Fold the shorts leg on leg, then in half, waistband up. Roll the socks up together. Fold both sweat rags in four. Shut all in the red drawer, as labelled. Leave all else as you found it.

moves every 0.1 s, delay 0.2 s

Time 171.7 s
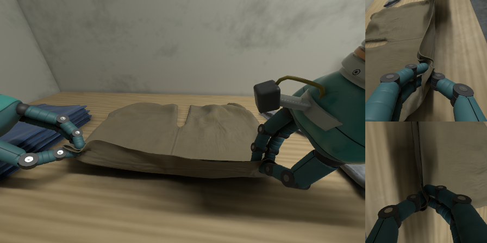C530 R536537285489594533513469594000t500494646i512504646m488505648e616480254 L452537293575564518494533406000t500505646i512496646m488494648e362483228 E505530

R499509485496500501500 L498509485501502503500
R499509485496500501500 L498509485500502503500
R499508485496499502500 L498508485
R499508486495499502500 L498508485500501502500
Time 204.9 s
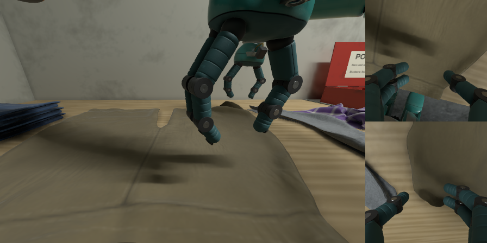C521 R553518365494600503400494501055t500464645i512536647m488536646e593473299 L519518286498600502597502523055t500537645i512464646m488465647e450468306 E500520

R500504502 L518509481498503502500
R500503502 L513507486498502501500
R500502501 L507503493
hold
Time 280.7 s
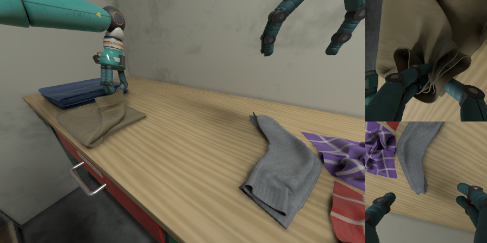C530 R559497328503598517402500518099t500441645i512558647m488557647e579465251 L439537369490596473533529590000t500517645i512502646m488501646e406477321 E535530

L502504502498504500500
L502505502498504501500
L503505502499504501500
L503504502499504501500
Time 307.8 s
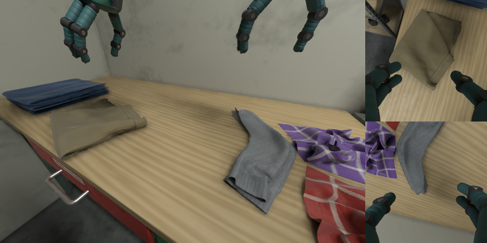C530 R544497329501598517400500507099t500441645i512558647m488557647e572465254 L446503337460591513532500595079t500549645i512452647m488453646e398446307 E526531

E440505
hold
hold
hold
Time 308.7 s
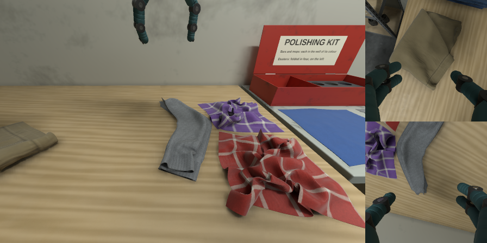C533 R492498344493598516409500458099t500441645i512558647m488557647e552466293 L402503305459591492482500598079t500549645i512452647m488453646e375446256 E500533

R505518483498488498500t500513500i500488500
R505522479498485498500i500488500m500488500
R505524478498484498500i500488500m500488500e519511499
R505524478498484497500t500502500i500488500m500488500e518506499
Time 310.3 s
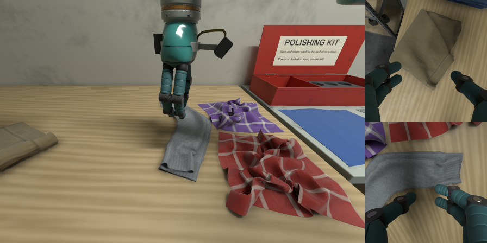C533 R498532318499600501474501404026t500478643i512521645m488520645e568484290 L402503305459591492482500598079t500549645i512452647m488453646e375446256 E500533

R502517496
R502517497t500499500i500501500
R502517497
R501516497
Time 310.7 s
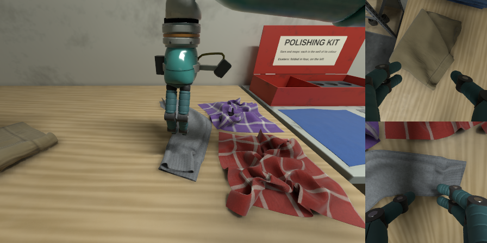C533 R499540315500600500483500402035t500473646i512525647m488525647e568488289 L402503305459591492482500598079t500549645i512452647m488453646e375446256 E500533

R501515497
R501514498
R501512499
R500509500
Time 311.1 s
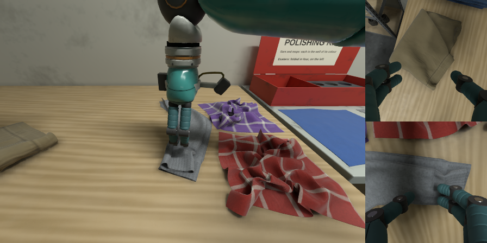C533 R500547314500600500482500402035t500473646i512526647m488525647e569492288 L402503305459591492482500598079t500549645i512452647m488453646e375446256 E500533

R500504500
hold
hold
R500504500
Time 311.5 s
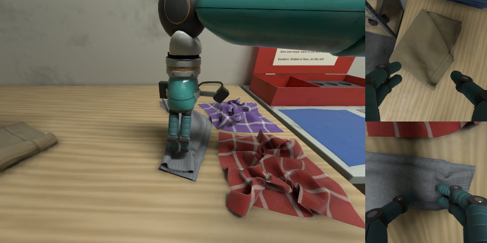C533 R500550314500600500482500402035t500473646i512526647m488525647e569494287 L402503305459591492482500598079t500549645i512452647m488453646e375446256 E500533

R500507501
R500506500
hold
hold
R500500500
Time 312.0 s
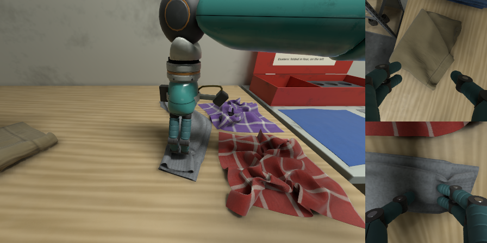C533 R500552314500600500482500402035t500473646i512526647m488525647e569495287 L402503305459591492482500598079t500549645i512452647m488453646e375446256 E500533

hold
R500501500
R500502500
R500502500
R500502500
R500502500
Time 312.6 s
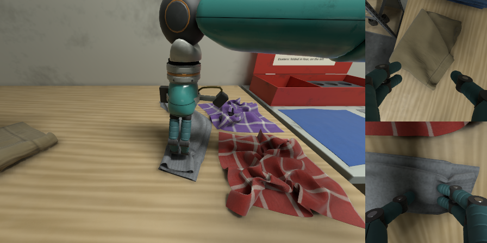C533 R500553314500600500482500402035t500473646i512526647m488525647e569495286 L402503305459591492482500598079t500549645i512452647m488453646e375446256 E500533

R500502500
Rm500501500
Ri500501500
hold
R500502500
hold
Rm500502500
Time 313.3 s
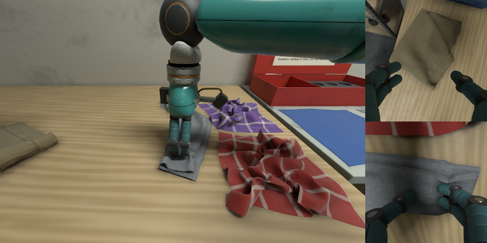C533 R500553314500600500482500402035t500473645i512526647m488526646e569495286 L402503305459591492482500598079t500549645i512452647m488453646e375446256 E500533

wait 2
R499501499
R497501497
R494501495500499500500
R491501492i500501500m500501500
R489501491500499500500
R489501490
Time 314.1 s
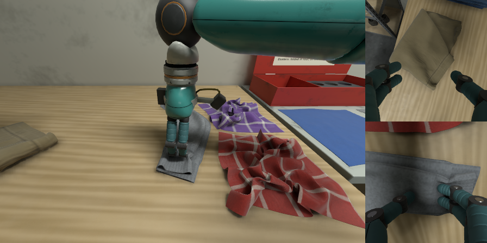C533 R499554310500600500484500401036t500473645i512526647m488526646e569497284 L403504302459591492482500598079t500549645i512452647m488453646e375447252 E500533

R489501490500499500500
R490501490500499500500
R490501490500499500500
R491501489500499500500
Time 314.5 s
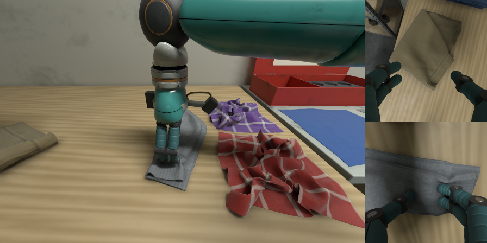C533 R494553309500600500484500401036t500473645i512526646m488526646e565496286 L402503305459591492482500598079t500549645i512452647m488453646e375446256 E500533

R491501489t500499500
R492501489500499500500
R492501489
R493502489500499500500
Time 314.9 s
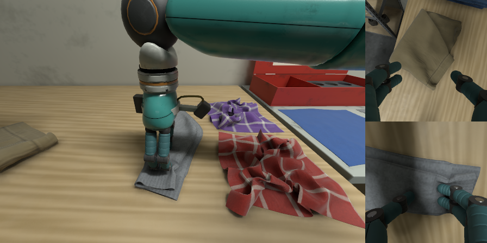C533 R490553304500600501486501401036t500472645i512526646m488526646e562497286 L402503305459591492482500598079t500549645i512452647m488453646e375446256 E500533

R493502488i500502501m500501501
R493501488499499500500t500501500
R493501488499498500500
R493502488
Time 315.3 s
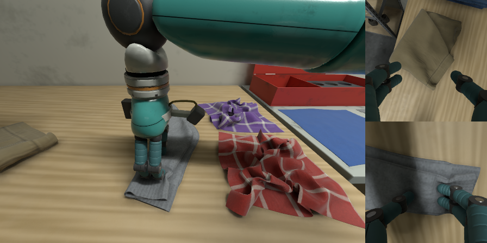C533 R487553299500600500487500401037t500472645i512526646m488526647e560498286 L402503305459591492482500598079t500549645i512452647m488453646e375446256 E500533

R493502487500499500500
R494501487500499500500
R494501487m500502500
R494502487500499499500
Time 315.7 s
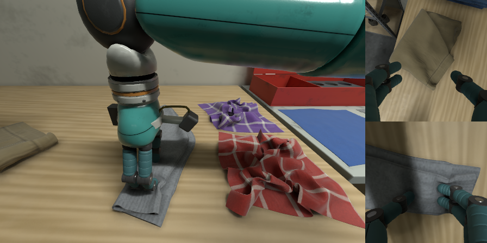C533 R484553295500600500489500401036t500473645i512526647m488526647e558499286 L402503305459591492482500598079t500549645i512452647m488453646e375446256 E500533

R495502487
R495501486500499500500t500501500
R495501486500498500500
R495502486
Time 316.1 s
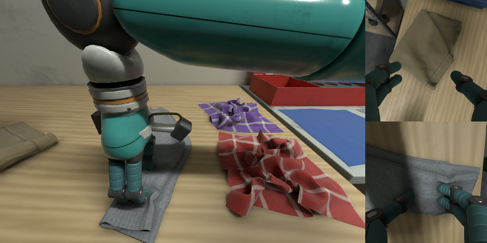C533 R482553290501600501490501401036t500473645i512526647m488526646e556499285 L402503305459591492482500598079t500549645i512452647m488453646e375446256 E500533

R496502486
R496501486499499500500
R497501487
R498502490500499500500m500501501
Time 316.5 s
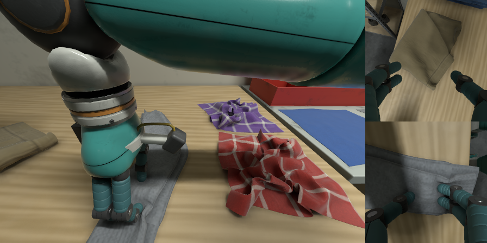C533 R480553284500600501492501400036t500473645i512526647m488526646e554500285 L402503305459591492482500598079t500549645i512452647m488453646e375446256 E500533

R499502493
hold
hold
hold
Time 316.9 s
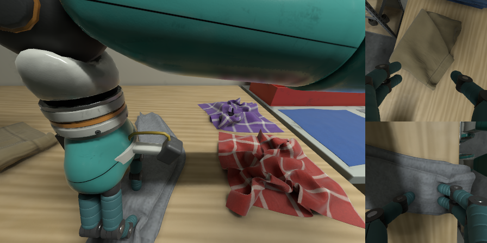C533 R479553280500600500493500400035t500473645i512526647m488526647e553501284 L402503305459591492482500598079t500549645i512452647m488453646e375446256 E500533

hold
Rt500500501
hold
Rm500502500
Ri500501500
hold
R500500500t500493499i500507500m500508500 L501500501500502500500t500492500i500507500m500507500
R500496500t500483499i500518500m500518500 L504501504500505499500t500487500i500512500m500512500
R501491501500500501500t500472498i500529499m500529499 L507501508500509498500i500512500m500512500
R502485502500500502500t500470499i500529499m500529499 L510502511500514497500t500489500i500512500m500512500
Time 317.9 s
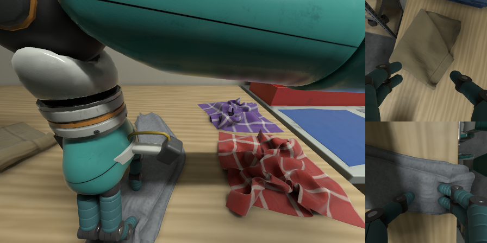C533 R479553280500600500493500400041t500470646i512529647m488529647e553501284 L402503306459591493485501599073t500545645i512455647m488455646e375446256 E500533

R503482503500500502500t500474499i500525499m500525499 L512503513500517496500t500494499i500505499m500505499
R503481504500500502500t500481501i500520500m500519500 L514504514500517495500t500499500i500501500m500501500
R503483504500500502500i500512500 L514504513499517495500t500494499i500505499m500504499
R504485504500500503500t500494500 L513504512499518495500t500484496i500513498m500513498
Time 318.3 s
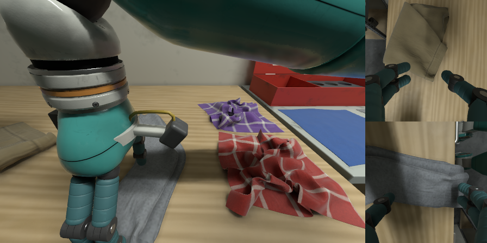C533 R480546281498600501493500400108t500437645i512562646m488562646e554499285 L407504311463593501506501600049t500533645i512467646m488467646e375447257 E500533

R505487505499500503500t500497500 L513504512499518496500t500499500i500501500m500501500
R506488507500500503500t500499500 L514505512499518497500i500498501m500499501
R509489508500500503500 L515505512499517498500
R511489509500500504500 L515505511498517498500m500498501
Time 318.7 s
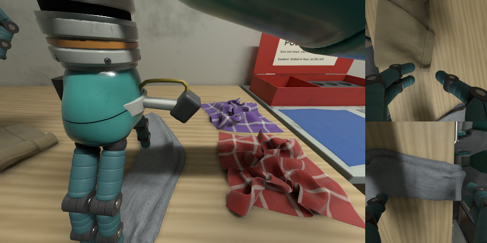C533 R481540283494600500493500400125t500428646i512571646m488571647e558496287 L413506316471595509532501595036t500526644i512473646m488473645e376448259 E500533

R514490510500500504500 L515505511498518498500
R516490512500499504500 L515506511498518498500
R517490513500499504500 L514506510498518498500
R518490514500500504500 L514506510498518498500
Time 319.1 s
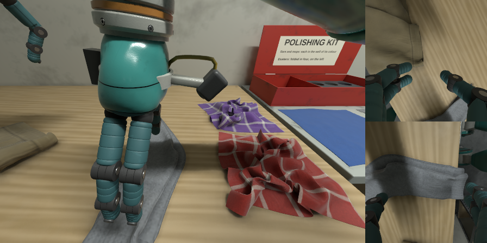C533 R487535287488599501493500400125t500428646i512571646m488571647e565495287 L420508322477596513556502583045t500532645i512470647m488470647e379450262 E500533

R519491515500500504500 L515506511498518499500
R520492515500499503500 L516507510498518499500
R521492515500499503500 L515507510498517498500e507501508
R521493515500500504500 L515507510498518498500
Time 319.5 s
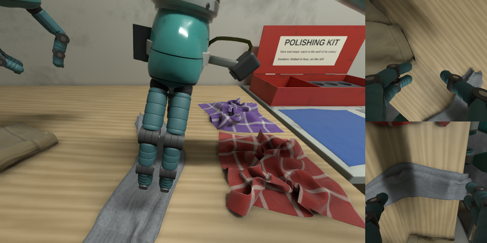C533 R495531294482598501494500400125t500428646i512571646m488571647e575493286 L427511326483597516577503564045t500532645i512470647m488470647e381452266 E500533

R520494516501500504500 L515506510498518498500
R519494516501499504500 L515507509497518498500
R518495515500499504500 L514508509498518498500
R518497514500500504500 L515508509498518498500
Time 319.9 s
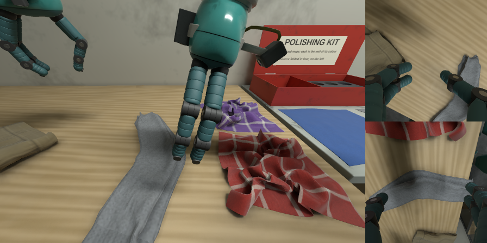C533 R503527300476597501495500400125t500428646i512571646m488571647e586492284 L434514330490598516591503541045t500532645i512470647m488470647e384453269 E500533

R516498513500500504500 L515507509498517498500
R514499512500500503500 L515508508498517499500
R512499512500500503500 L514508508498518499500
R511500511500499503500 L515509509497518499500
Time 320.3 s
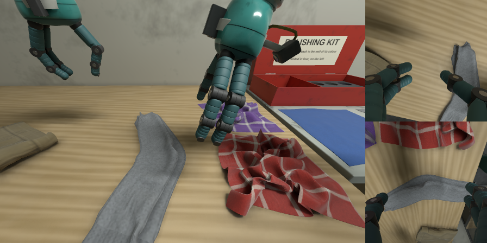C533 R511526306471596501496500400125t500428646i512571646m488571647e594491280 L440517334497599515599501516045t500532645i512470647m488470647e388456273 E500533

R511500511500499503500 L515509509497518500500
R511500510500500503500 L515509508498518500500
R510500510500500503500 L514509508498518500500
R509500510 L514509508497518500500
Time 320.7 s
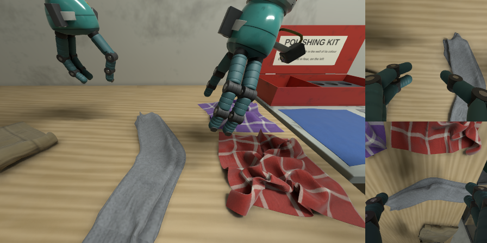C533 R516526311466594500497499400125t500428646i512571646m488571647e598492278 L447521338501599511599500488045t500532645i512470647m488470647e393459278 E500533

R509500510501500502500 L515510508497518500500
R509501510501499503500 L515510508498517500500
R509501509500499503500 L515510508498517501500
R509500509500500503500 L515510507498518501500
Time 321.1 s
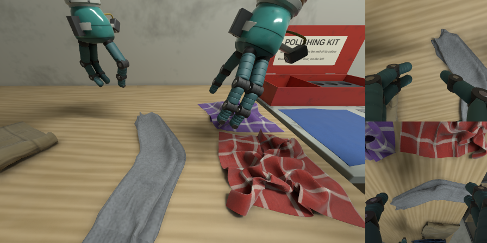C533 R520526315463593501497500400125t500428646i512571646m488571647e601492276 L453525341504600506592499462045t500532645i512470647m488470647e400462282 E500533

R508500509500500503500 L515511507497518500500
R508501509 L515511507497518500500
R507501509500499502500 L515511507498518500500
R507500509500499503500 L515511507498518500500
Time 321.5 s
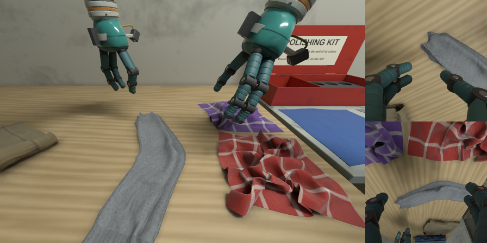C533 R523526319459591500498500400125t500428646i512571646m488571647e603492274 L460530344504600501579498439045t500532645i512469647m488470647e408465286 E500533

R506500508500500503500 L515512507497518500500
R506500508500500503500 L515512507497518500500
R505500507 L514511506498516500500
R503500506500500502500 L511508504499513500500
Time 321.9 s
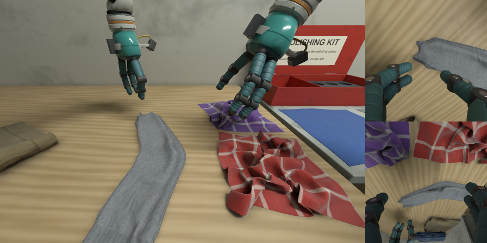C533 R526526323455589500499499400125t500428646i512571646m488571647e604493273 L467535347504600496559495420045t500532645i512470647m488470647e418469290 E500533

R502500504 L507506503499509500500
hold
R500500500
hold
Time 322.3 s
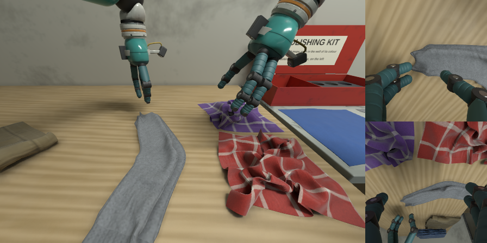C533 R527526325453588500500499400125t500428646i512571646m488571647e604493273 L471538349503600493545493411045t500532645i512470647m488470647e426471291 E500533

hold
L500504500
L499507501
L499512502
L499514503
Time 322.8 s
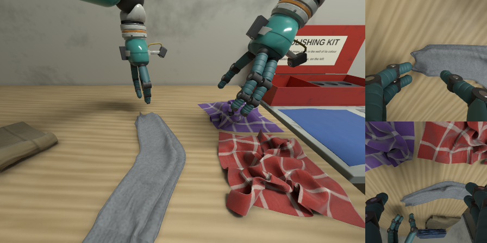C533 R527526325453588500499499400125t500428646i512571646m488571647e604493273 L471539349503600494545493411045t500532645i512469647m488470647e427472291 E500533

L498516503
L498516502
L498516502
L498515502
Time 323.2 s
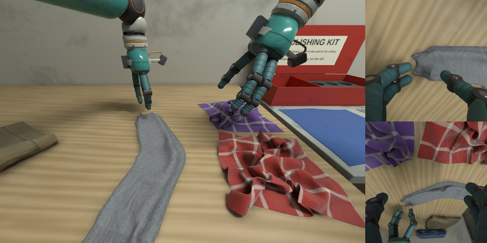C533 R527526325453588500499499400125t500428646i512571646m488571647e604493273 L470544350503600493545493411045t500532645i512470647m488470647e428475291 E500533

L498512502
L499509501
L500505501
hold
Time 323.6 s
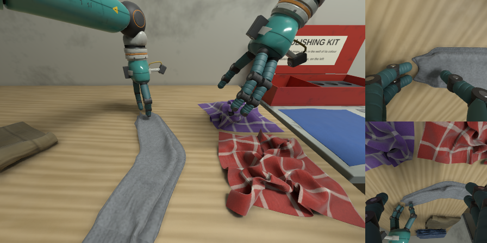C533 R527526325453588500499499400125t500428646i512571646m488571647e604493273 L469551351503600493545493411045t500532645i512469647m488470647e430479291 E500533

hold
hold
L499500500
L500502500
L500503500
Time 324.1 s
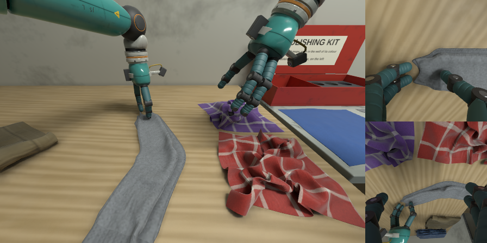C533 R527526325453588500499499400125t500428646i512571646m488571647e604493273 L469552351503600494545493411045t500532645i512470647m488470647e431479291 E500533

L500503500
L500502500
L500503499
L500503499
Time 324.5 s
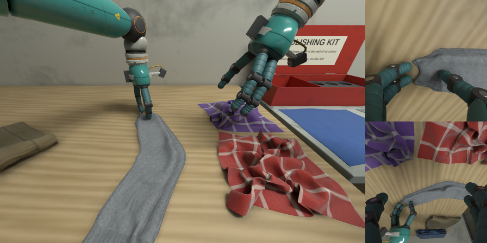C533 R527526325453588500499499400125t500428646i512571646m488571647e604493273 L469553351503600494545493411045t500532645i512470647m488470647e431480291 E500533

L500503500
L500503500
L500503500
hold
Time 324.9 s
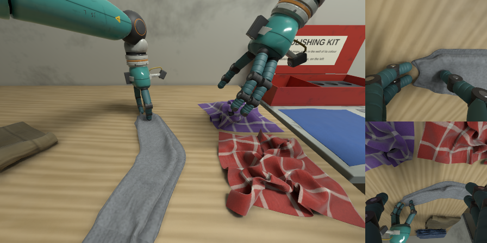C533 R527526325453588500499499400125t500428646i512571646m488571647e604493273 L469554351503600494545493411045t500532645i512470646m488470647e431480291 E500533

L500503499500500500500
hold
hold
L500503500t500497500i500504500m500504500
Lt500496500m500505500
